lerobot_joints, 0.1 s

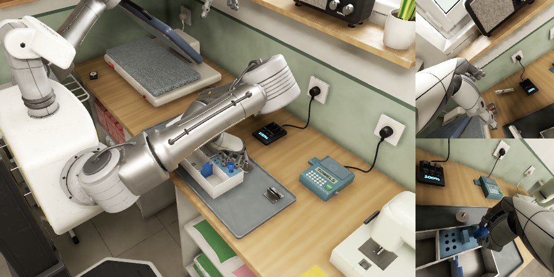R joints 107 39 -113 116 -111 79 -35, 524 -127 95, 2 1 -100, 74 -67 1, 20, tips 15 32 134, 25 68 136, 6 67 135, -11 46 60. L joints 104 53 -58 100 80 -98 68, 666 112 503, 0 0 -100, -100 0 0, 104, tips 9 10 133, 25 -112 135, 6 -113 135, -11 -113 131. Torso joints 727. Camera -45 -727 938, 46 59 -66, 78 -62 -1
{"right_j1.pos": 107.2, "right_j2.pos": 38.6, "right_j3.pos": -113.3, "right_j4.pos": 115.5, "right_j5.pos": -110.7, "right_j6.pos": 78.6, "right_j7.pos": -35.3, "right_grip.pos": 19, "right_thumb_x.pos": 15.5, "right_thumb_y.pos": 31.6, "right_thumb_z.pos": 133.8, "right_index_x.pos": 25.4, "right_index_y.pos": 67.7, "right_index_z.pos": 135.6, "right_middle_x.pos": 6.0, "right_middle_y.pos": 67.4, "right_middle_z.pos": 135.0, "right_ring_x.pos": -11.1, "right_ring_y.pos": 46.5, "right_ring_z.pos": 60.0, "left_j1.pos": 103.5, "left_j2.pos": 52.5, "left_j3.pos": -57.7, "left_j4.pos": 99.6, "left_j5.pos": 79.7, "left_j6.pos": -98.1, "left_j7.pos": 67.8, "left_grip.pos": 100, "left_thumb_x.pos": 8.8, "left_thumb_y.pos": 10.0, "left_thumb_z.pos": 133.1, "left_index_x.pos": 24.9, "left_index_y.pos": -112.5, "left_index_z.pos": 134.8, "left_middle_x.pos": 6.5, "left_middle_y.pos": -112.6, "left_middle_z.pos": 135.3, "left_ring_x.pos": -11.3, "left_ring_y.pos": -113.3, "left_ring_z.pos": 131.3, "t1.pos": 727.1}

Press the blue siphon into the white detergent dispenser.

{"right_j1.pos": 106.1, "right_j2.pos": 38.0, "right_j3.pos": -113.7, "right_j4.pos": 115.0, "right_j5.pos": -111.7, "right_j6.pos": 78.4, "right_j7.pos": -34.7, "right_grip.pos": 3, "right_thumb_x.pos": 17.5, "right_thumb_y.pos": 70.6, "right_thumb_z.pos": 115.8, "right_index_x.pos": 22.4, "right_index_y.pos": 46.7, "right_index_z.pos": 126.6, "right_middle_x.pos": 6.0, "right_middle_y.pos": 49.4, "right_middle_z.pos": 126.0, "right_ring_x.pos": -11.1, "right_ring_y.pos": 46.5, "right_ring_z.pos": 61.1, "left_j1.pos": 103.5, "left_j2.pos": 52.5, "left_j3.pos": -57.7, "left_j4.pos": 99.5, "left_j5.pos": 79.7, "left_j6.pos": -98.1, "left_j7.pos": 67.8, "left_grip.pos": 100, "left_thumb_x.pos": 8.8, "left_thumb_y.pos": 10.0, "left_thumb_z.pos": 133.1, "left_index_x.pos": 24.9, "left_index_y.pos": -112.5, "left_index_z.pos": 134.8, "left_middle_x.pos": 6.5, "left_middle_y.pos": -112.6, "left_middle_z.pos": 135.3, "left_ring_x.pos": -11.3, "left_ring_y.pos": -113.3, "left_ring_z.pos": 131.3, "t1.pos": 727.1}
